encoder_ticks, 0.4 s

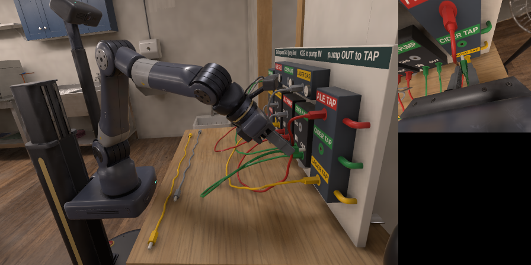R joints 34 32 65 33 47 -48, 632 -281 180, 71 -1 -70, -2 -100 -1, 17. Torso joints 352. Base. Camera 489 -757 404, -10 94 -34, 99 7 -10
2436,2414,2793,2421,2582,1500,17,352,0,0,2048

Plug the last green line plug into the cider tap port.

2429,2444,2738,2399,2600,1533,0,352,0,0,2048
